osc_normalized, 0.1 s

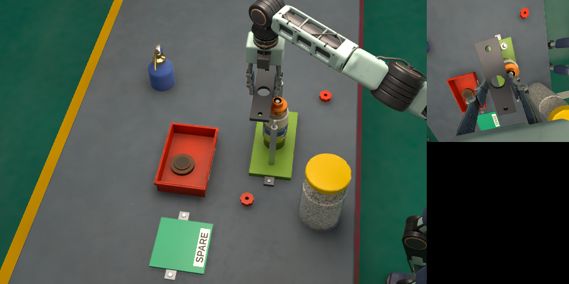R 667 -49 259, -1 0 -100, -99 -14 1, 53. Camera 444 967 1416, 21 -56 -80, -95 -30 -4

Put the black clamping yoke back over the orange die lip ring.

[0.000, 0.000, 0.000, 0.000, 0.000, 0.000, 0.37]
